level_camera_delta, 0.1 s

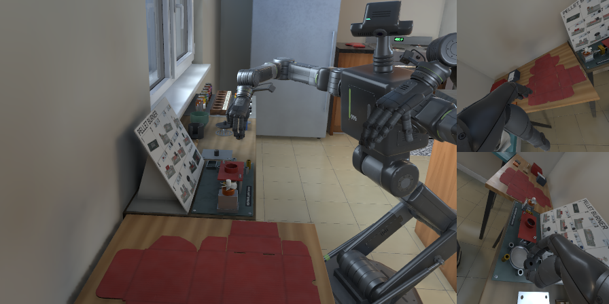R 59 495 1477, 0 100 0, -39 0 -92, 18, tips 14 29 124, 24 63 126, 6 62 125, -10 43 56, -22 42 51. L 364 296 866, 0 100 0, 96 0 28, 96, tips 15 12 123, 21 -106 124, 4 -106 125, -13 -107 122, -28 -104 102. Base. Camera 630, 1 36 93, 100 -2 0

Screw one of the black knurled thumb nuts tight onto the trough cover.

R498500440500501500485t503522493i498487496m500492497r500500500l501499500 L500500500 B500500500
